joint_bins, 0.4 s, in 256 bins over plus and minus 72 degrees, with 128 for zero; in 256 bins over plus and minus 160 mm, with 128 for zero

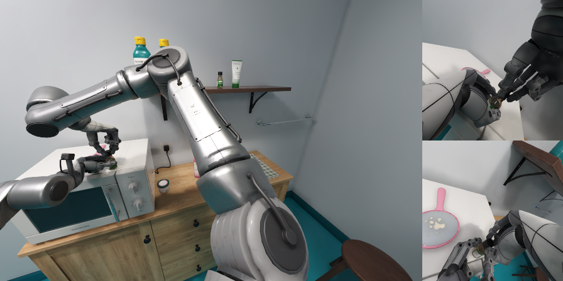R joints 124 59 -122 95 99 -92 132, 680 -363 1152, 0 1 -100, 7 -100 -1, 12, tips 16 36 134, 27 68 135, 7 61 134, -11 47 60. L joints 75 2 -43 58 -126 31 -100, 684 -361 1107, -9 -94 -33, -100 9 0, 25, tips 15 -31 133, 26 -72 135, 7 -73 136, -11 -47 60. Torso joints 692. Camera 97 -85 1426, 39 -83 -41, -91 -43 0

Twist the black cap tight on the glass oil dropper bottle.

128 128 128 127 129 127 129 0 128 128 128 128 128 128 128 129 129 128 128 128 128 128 128 128 128 128 128 22 128 128 128 128 128 128 128 129 127 128 128 128 128
